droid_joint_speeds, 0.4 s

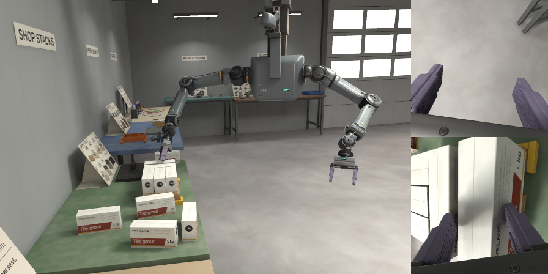R joints 34 85 -83 82 0 5 -33, 454 -628 143, 67 2 -74, -62 -53 -58, 66. L joints 5 61 -36 100 -21 -27 -111, 490 366 109, 60 -12 -79, -20 -98 0, 94. Torso joints 523. Base. Camera 2085 187 688, -93 -30 -22, -30 95 -4

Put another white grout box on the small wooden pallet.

[0.04, -0.07, 0.04, -0.05, -0.07, -0.01, -0.02, 0.30, 0.00, 0.00, 0.00, 0.00, 0.00, 0.00, 0.00, 0.00, 0.000, 0.000, 0.000, 0.000]
